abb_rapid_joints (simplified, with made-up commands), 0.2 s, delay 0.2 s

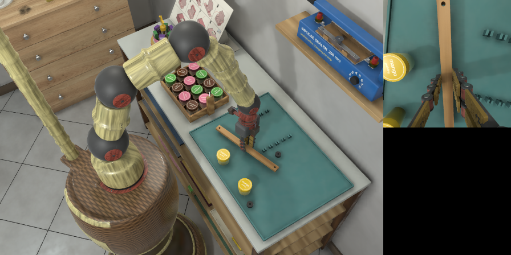R joints 30 21 42 95 0 22 67, 460 -250 869, 0 0 -100, 99 -13 0, 23. Torso joints 310. Base. Camera -272 -652 2199, 42 40 -82, 60 -80 -8
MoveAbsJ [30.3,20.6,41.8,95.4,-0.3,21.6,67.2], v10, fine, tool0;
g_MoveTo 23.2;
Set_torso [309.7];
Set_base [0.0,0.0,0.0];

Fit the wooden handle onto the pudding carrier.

MoveAbsJ [25.8,11.3,39.5,101.7,-0.5,27.1,74.8], v300, fine, tool0;
g_MoveTo 0.7;
Set_base [0.0,-0.1,0.0];
